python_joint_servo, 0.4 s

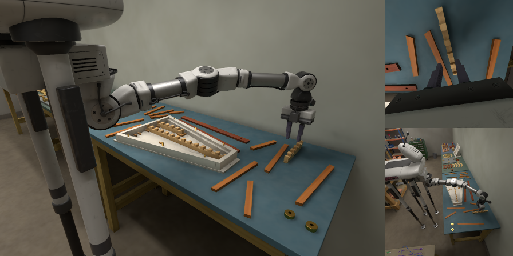R joints 14 99 107 37 71 87 -49, 836 -374 88, -1 0 -100, 0 -100 0, 31. Torso joints 595. Base. Camera -29 -609 468, 68 62 -39, 67 -74 -1
arm.servo_j([0.252, 1.720, 1.865, 0.640, 1.235, 1.522, -0.863])
arm.gripper.move(0.031)
torso.move(0.595)
base.move(0.000, 0.000, 0.000)

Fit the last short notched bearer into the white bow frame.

arm.servo_j([0.300, 1.677, 1.880, 0.554, 1.253, 1.500, -0.847])
